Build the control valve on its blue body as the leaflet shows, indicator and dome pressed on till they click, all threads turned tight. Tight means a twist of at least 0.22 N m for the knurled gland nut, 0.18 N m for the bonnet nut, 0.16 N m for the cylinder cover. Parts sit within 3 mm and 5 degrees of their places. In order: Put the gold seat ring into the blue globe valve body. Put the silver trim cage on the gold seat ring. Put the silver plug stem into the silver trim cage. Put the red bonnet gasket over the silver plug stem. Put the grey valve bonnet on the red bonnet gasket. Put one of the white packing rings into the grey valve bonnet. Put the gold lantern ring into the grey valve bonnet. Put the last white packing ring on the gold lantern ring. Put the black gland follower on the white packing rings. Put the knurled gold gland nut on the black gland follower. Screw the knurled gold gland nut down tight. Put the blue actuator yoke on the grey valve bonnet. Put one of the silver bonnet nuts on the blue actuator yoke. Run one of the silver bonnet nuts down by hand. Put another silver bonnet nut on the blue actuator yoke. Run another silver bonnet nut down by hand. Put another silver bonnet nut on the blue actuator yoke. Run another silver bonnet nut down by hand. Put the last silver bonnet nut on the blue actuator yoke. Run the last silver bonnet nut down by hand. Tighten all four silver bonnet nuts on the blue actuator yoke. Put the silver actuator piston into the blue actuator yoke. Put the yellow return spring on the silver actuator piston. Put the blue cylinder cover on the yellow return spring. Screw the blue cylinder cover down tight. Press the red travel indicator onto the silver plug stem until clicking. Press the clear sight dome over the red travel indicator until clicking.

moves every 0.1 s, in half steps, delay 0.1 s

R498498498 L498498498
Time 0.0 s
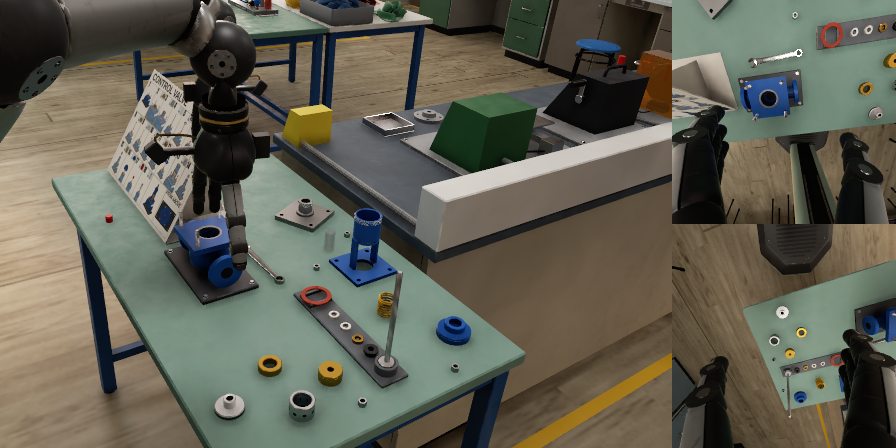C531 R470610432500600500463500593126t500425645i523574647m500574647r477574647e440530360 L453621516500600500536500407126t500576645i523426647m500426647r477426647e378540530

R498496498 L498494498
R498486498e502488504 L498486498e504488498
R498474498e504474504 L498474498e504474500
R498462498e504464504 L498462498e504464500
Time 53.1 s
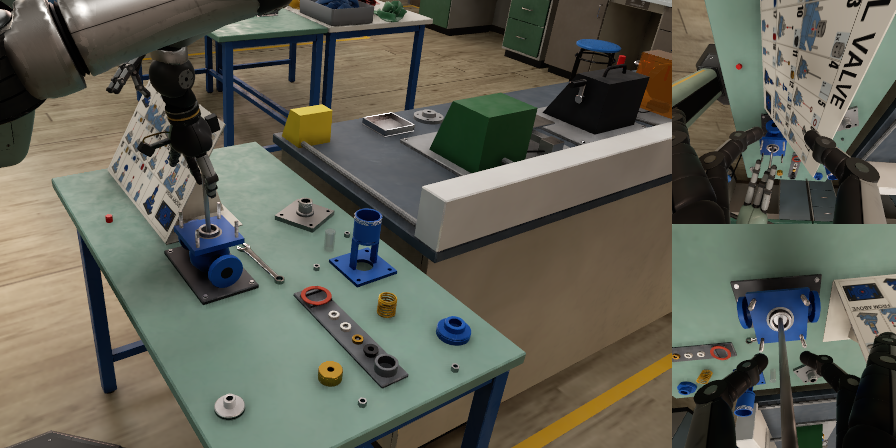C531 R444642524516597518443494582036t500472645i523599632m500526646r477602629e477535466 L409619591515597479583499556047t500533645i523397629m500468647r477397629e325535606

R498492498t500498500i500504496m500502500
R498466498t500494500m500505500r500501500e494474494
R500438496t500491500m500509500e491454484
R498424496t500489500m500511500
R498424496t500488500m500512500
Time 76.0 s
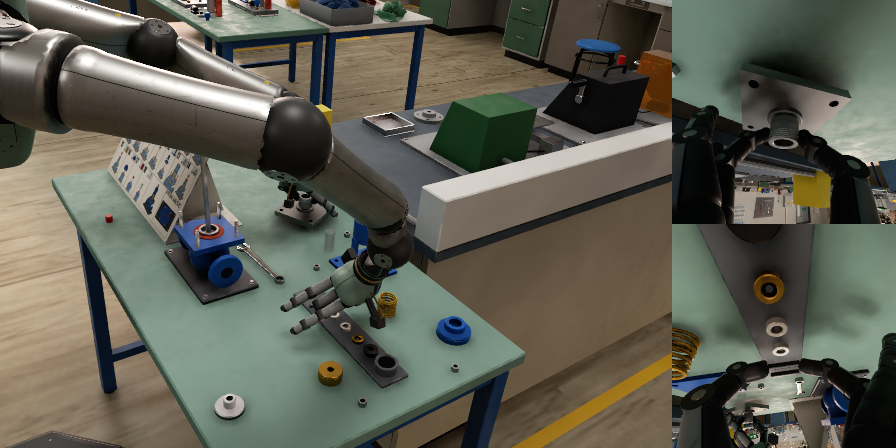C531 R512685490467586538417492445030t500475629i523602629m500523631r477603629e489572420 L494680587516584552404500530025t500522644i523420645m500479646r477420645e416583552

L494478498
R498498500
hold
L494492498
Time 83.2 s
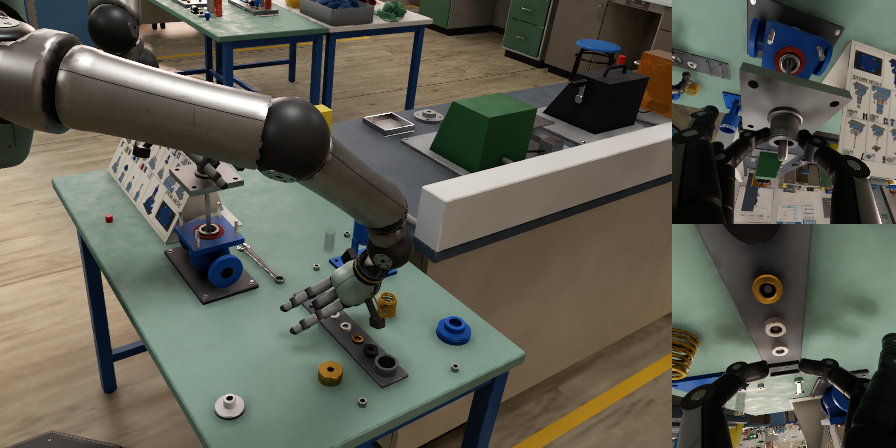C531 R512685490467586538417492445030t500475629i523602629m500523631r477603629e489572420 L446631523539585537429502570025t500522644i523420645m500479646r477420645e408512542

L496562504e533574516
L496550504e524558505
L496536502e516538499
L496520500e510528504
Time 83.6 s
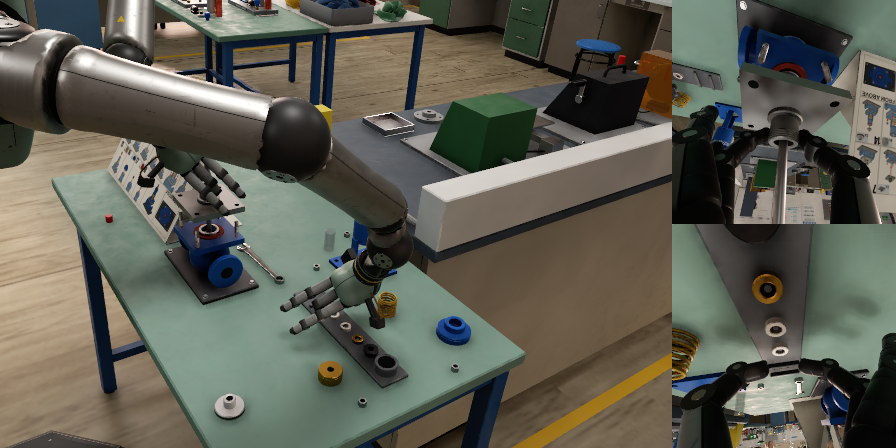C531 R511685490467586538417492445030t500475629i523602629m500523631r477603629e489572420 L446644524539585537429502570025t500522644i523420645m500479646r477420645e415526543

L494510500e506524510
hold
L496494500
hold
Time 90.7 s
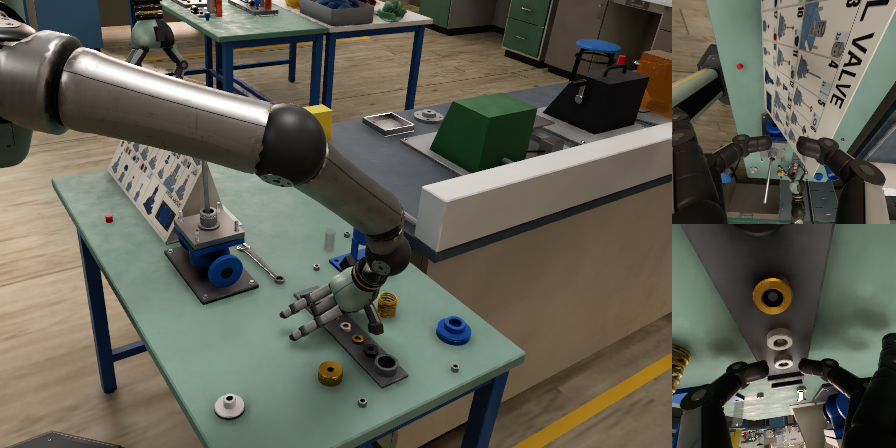C531 R511690491466586537418492444030t500475629i523602629m500523631r477603629e489576424 L409618591514597479583500556024t500522629i523398630m500480631r477398630e325535606

L500498498
R500498496
L500498498
hold
hold
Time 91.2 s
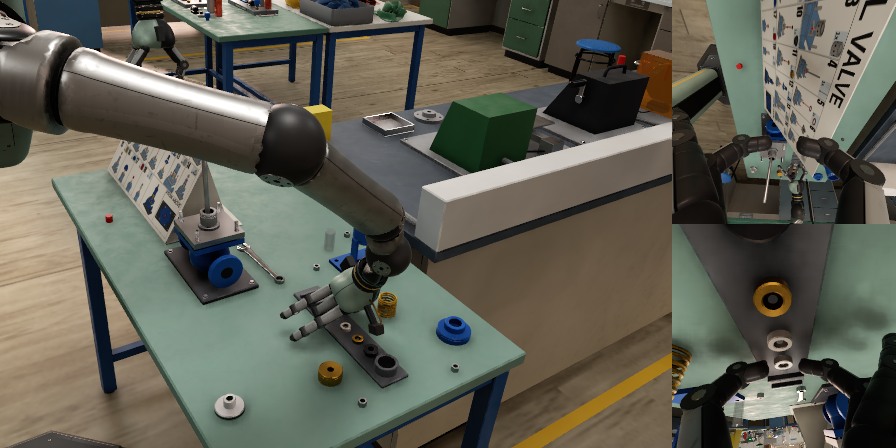C531 R511690491466587537418492444030t500475629i523602629m500523631r477603629e489576424 L410618591514597479583500556024t500522629i523398630m500480631r477398630e326535606

Rt500501500m500498500
Rt500504500m500495500
Rm500495500
Rt500504500m500495500
Rt500504500m500495500
Rm500495500
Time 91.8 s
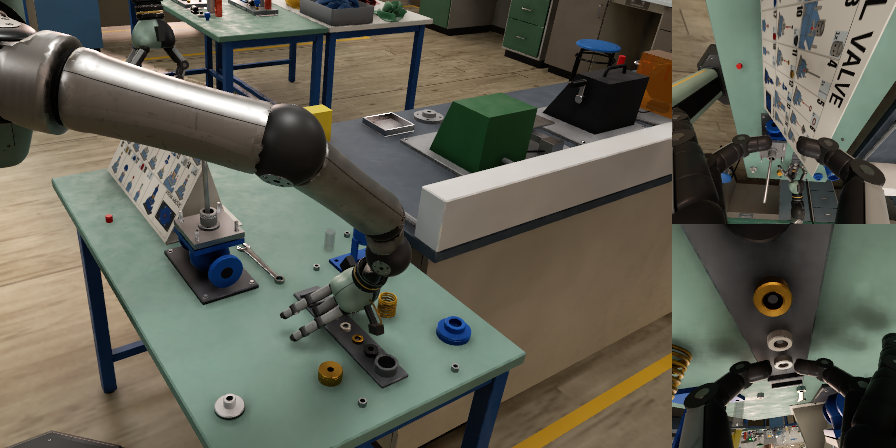C531 R511690491466587537418492444021t500479629i523602629m500517631r477603629e489576424 L410618591514597479583500556024t500522629i523398630m500480631r477398630e326534606

Rt500503500m500495500
Rt500504500m500495500
Rt500504500m500495500
Rt500501498m500497498
Rt500502497i500496504m500494495r500496504
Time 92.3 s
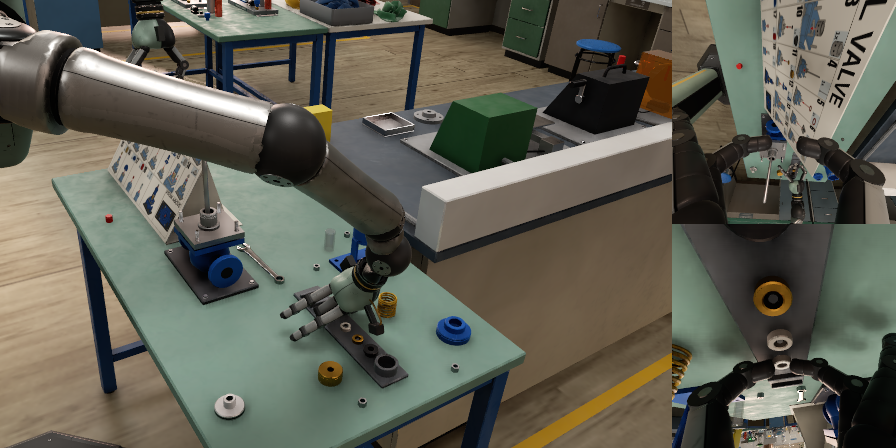C531 R511690491466586537418492444014t500481630i523602629m500513632r477603629e489576424 L410618591514597479583500556024t500522629i523398630m500480631r477398630e326534606

Rt500503497i500494505m500493495r500494505
Rt500505498i500494505m500492496r500494505
R498494500t500505498i500494505r500494505
R498488500i500494505r500494505
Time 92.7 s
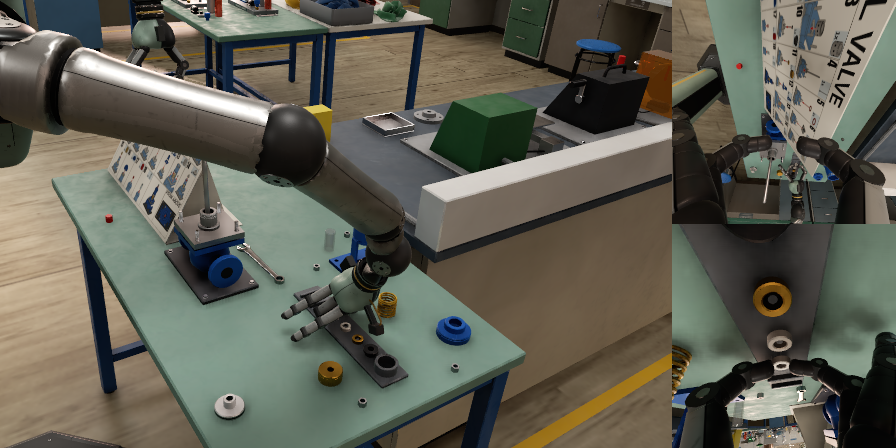C531 R511690491466587537418492444014t500481629i523597633m500513631r477598633e489576424 L410618592514597479583500556024t500522629i523398630m500480631r477398630e326534606

R498480498i500493505r500493505
R498474498
R498478498
R498484500i500495503r500495503
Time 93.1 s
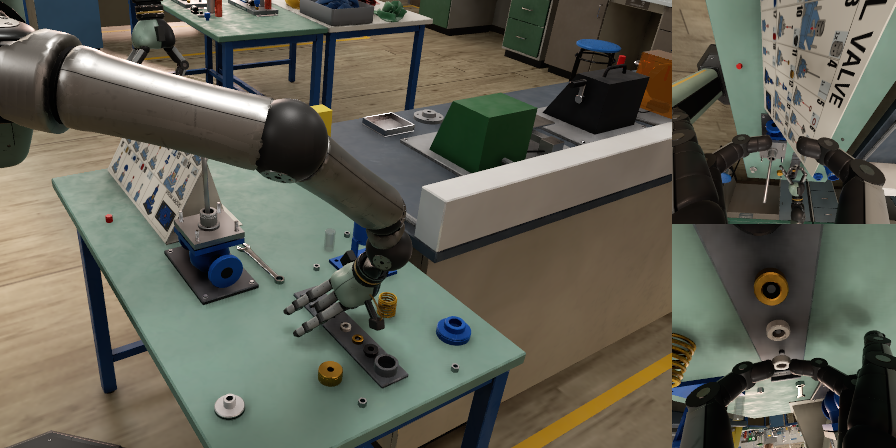C531 R511687491466587537417492444014t500481630i523590639m500513631r477590639e489573422 L410618592514597479583500556024t500522629i523398630m500480631r477398630e326534606

Ri500494504r500494503
hold
Ri500496502r500495503
R498498498i500499500r500495502
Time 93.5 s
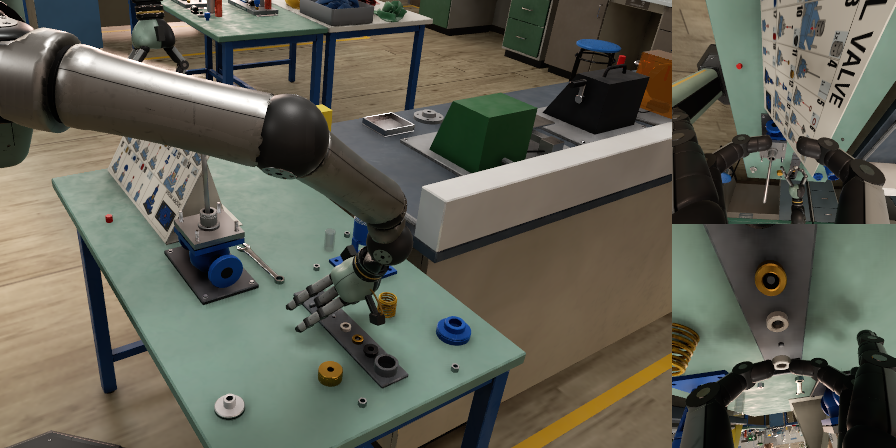C531 R511685491466587537417492444014t500481630i523585642m500513631r477584642e490572422 L410618592514597479583500556024t500522629i523398630m500480631r477398630e326534606

R496494500
R482474507i500498501
R465450516i500497502r500497501
R457438522
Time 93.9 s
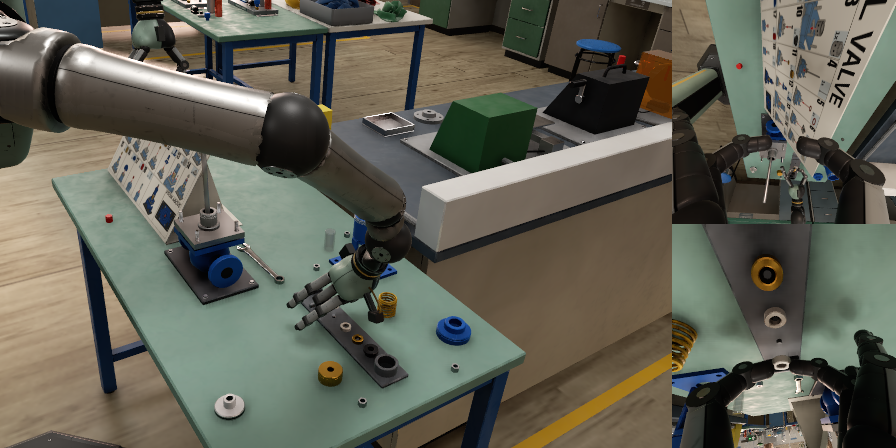C531 R511684491466587537417492444014t500481630i523584643m500513631r477580644e490570421 L410618591514597479583500556024t500522629i523398630m500480631r477398630e326534606

R455436522
R451430526502498500500i500500499
R447422529
R442418531500498500500e498458490
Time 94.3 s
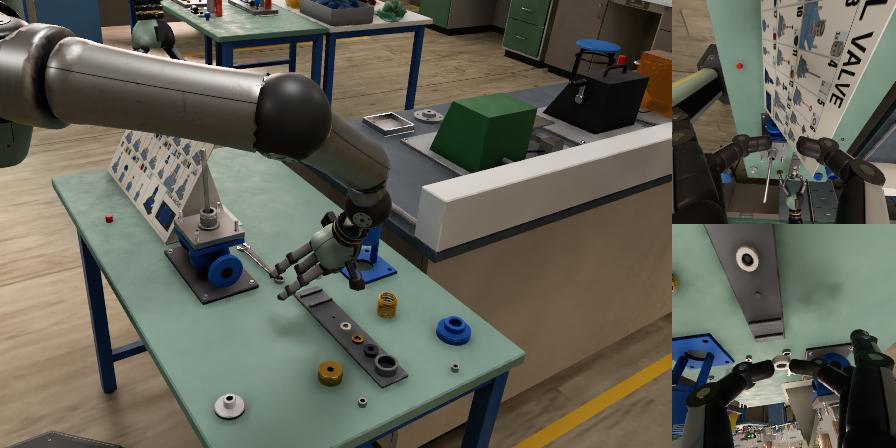C531 R501671496467587537417492444014t500481630i523581645m500513631r477578645e490562414 L410618591514597479583500556024t500522629i523398630m500480631r477398630e326534606

R440416533i500497501e498456498
R442416533500498500500
R442416533
R440418533500498500500
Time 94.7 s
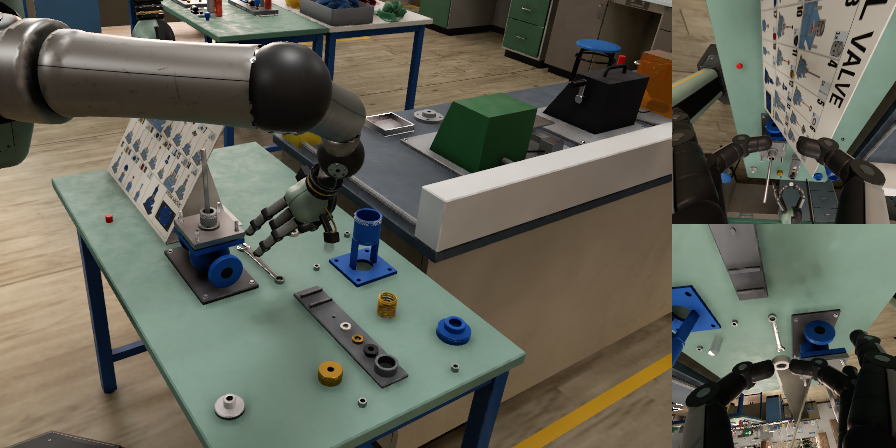C531 R488651504467587537418493443014t500481630i523579644m500513631r477577645e489553411 L410618592514597479583500556024t500522629i523398630m500480631r477398630e326535606

R440420535
R438422537500498500500
R434422539e499464524
R430428539500498500500e499462528
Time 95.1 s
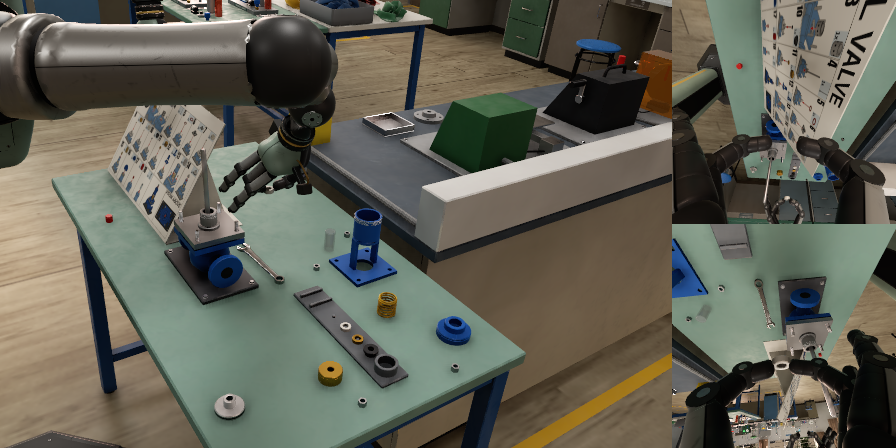C531 R474633512467587537419494442014t500481630i523578645m500513631r477577645e489546413 L410618591514597479583500556024t500522629i523398630m500480631r477398630e326535606

R424434538e498468534
R418448538e498474542
R414462538
R422486530
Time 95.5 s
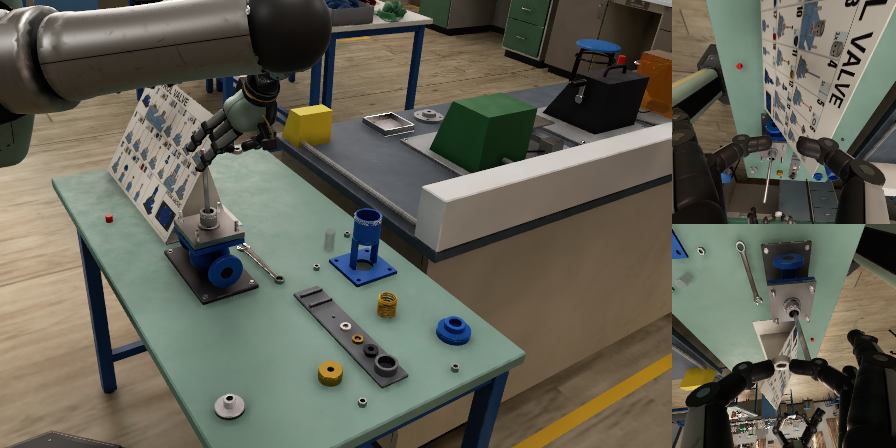C531 R458619520467587536419494442014t500481630i523578645m500513631r477577645e488539420 L410618592514597479583500556024t500522629i523398630m500480631r477398630e326534606

R437504521
R464510508
R488508499 L500498496
hold
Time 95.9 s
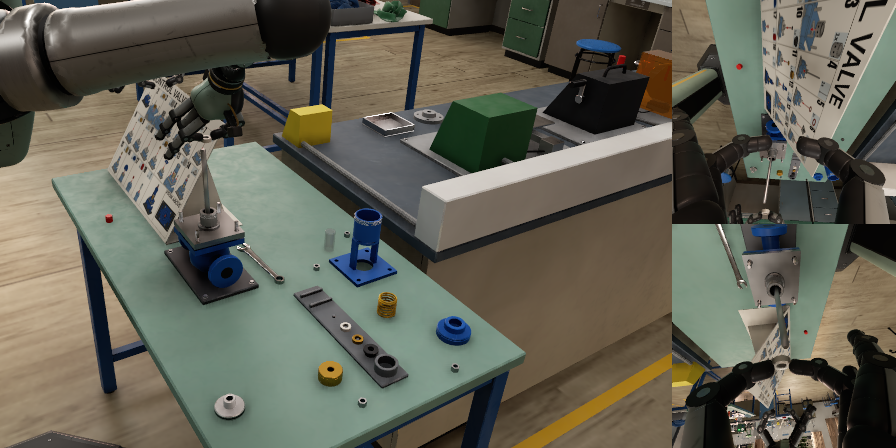C531 R444619526467587536419493442014t500481630i523578645m500513631r477577645e488538428 L410618592514597479583500556024t500522629i523398630m500480631r477398630e326534606

R500500496
hold
hold
hold
R498500496502500498500
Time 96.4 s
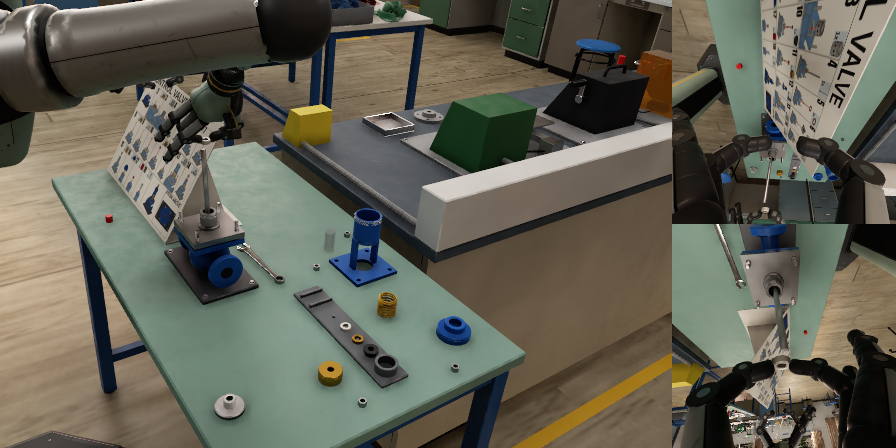C531 R444619525467587536419493441014t500481630i523578645m500513631r477577645e488539428 L410618592514597479583500556024t500522629i523398630m500480631r477398630e326534606

R496504494
R496506492
R496506492
R498508494
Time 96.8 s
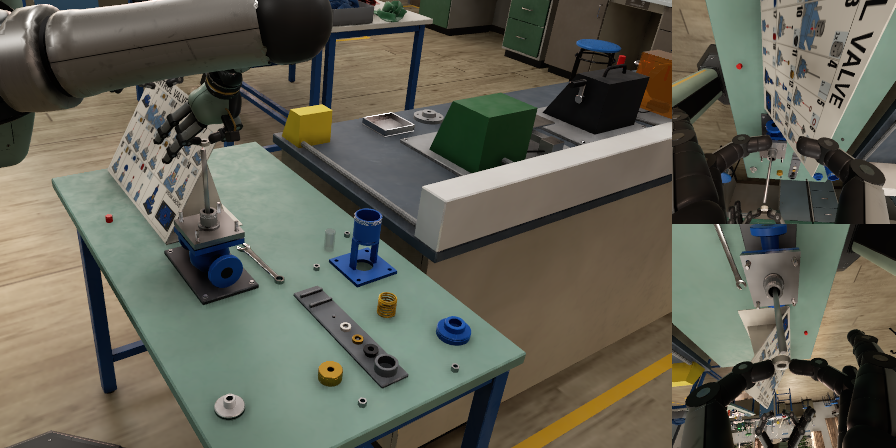C531 R444620525467587537419494441014t500481630i523578645m500513631r477577645e488539427 L410618592514597479583500556024t500522629i523398630m500480631r477398630e326534606

R498510496500500498500
R498510496
R498510496
hold
